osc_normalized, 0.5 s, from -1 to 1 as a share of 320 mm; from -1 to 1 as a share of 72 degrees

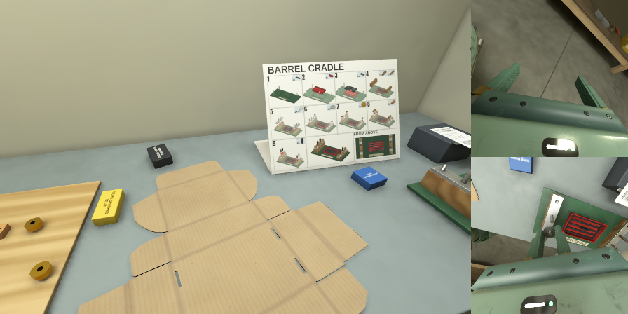R 457 -597 1047, -1 0 -100, 51 -86 0, 22. L -113 357 383, -86 -8 -51, -27 91 31, 110. Base. Head -14 34. Camera 224 -22 1234, 80 -20 -56, -25 -97 0

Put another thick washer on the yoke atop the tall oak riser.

[0.115, -0.029, -0.245, -0.001, 0.002, -0.006, 0.99, 0.000, 0.000, 0.000, 0.000, 0.000, 0.000, -1.00, 0.000, 0.000, 0.000, 0.000, 0.000]
